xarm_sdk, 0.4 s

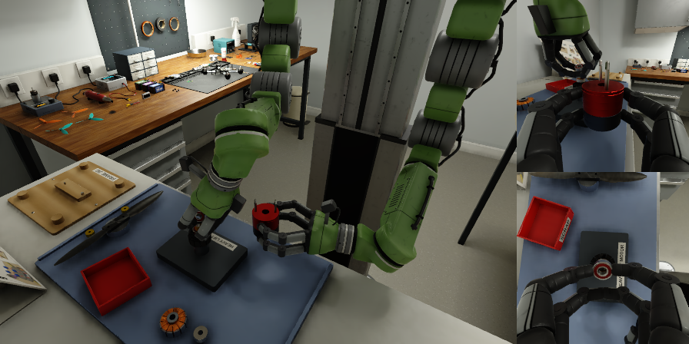R 468 -136 110, 4 -40 -92, -100 -9 0, 18, tips 17 -17 131, 18 17 129, -18 5 129, -18 -5 129. L 369 -42 90, 29 -96 0, -96 -29 0, 50, tips 19 32 146, 18 -34 146, -18 -34 146, -18 33 145. Base. Camera 784 212 549, -69 -46 -56, -56 83 0
right.set_servo_cartesian([467.7, -136.0, 110.4, 179.9, -23.6, -84.7])
right.set_gripper_position(119)
right.move_thumb(16.9, -16.6, 130.8)
right.move_index(18.4, 17.1, 129.0)
right.move_middle(-18.4, 5.2, 129.1)
right.move_ring(-18.4, -4.8, 128.9)
left.set_servo_cartesian([369.1, -42.2, 89.7, 174.8, -89.9, -67.9])
left.set_gripper_position(336)
left.move_thumb(18.7, 32.4, 145.7)
left.move_index(18.4, -33.5, 145.8)
left.move_middle(-18.4, -33.6, 145.9)
left.move_ring(-18.4, 32.9, 145.4)
base.move(0.0, 0.0, 0.0)

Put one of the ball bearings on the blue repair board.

right.set_servo_cartesian([474.5, -127.0, 124.3, 180.0, -22.2, -85.2])
right.set_gripper_position(20)
right.move_thumb(18.8, -4.2, 122.6)
right.move_index(17.4, -0.3, 122.2)
right.move_middle(-18.4, -10.8, 119.2)
right.move_ring(-18.4, 10.2, 119.0)
left.set_servo_cartesian([368.9, -42.0, 90.2, 194.6, -89.9, -87.6])
left.set_gripper_position(239)
left.move_thumb(18.7, -7.8, 127.6)
left.move_index(17.4, 22.4, 111.9)
left.move_middle(-18.4, 22.6, 114.3)
left.move_ring(-18.9, -21.3, 116.9)
